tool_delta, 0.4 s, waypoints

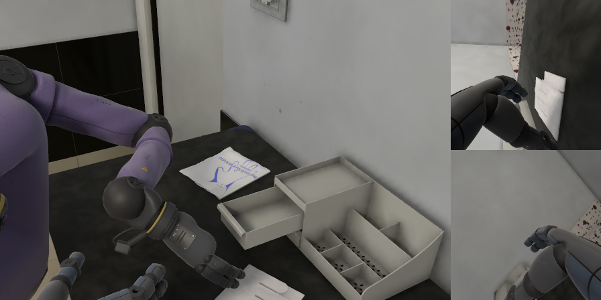R -117 372 359, 39 6 92, 92 -10 -38, 83, tips 17 -11 104, 26 92 107, 7 92 107. L -10 604 608, 56 71 44, -63 1 78, 83, tips 29 10 104, 26 -90 107, 7 -90 107. Camera 1435, 0 52 85, 100 -1 0

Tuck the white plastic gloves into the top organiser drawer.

R500500500500500500500 L532493559501500499500t500500500i500500500m500500500
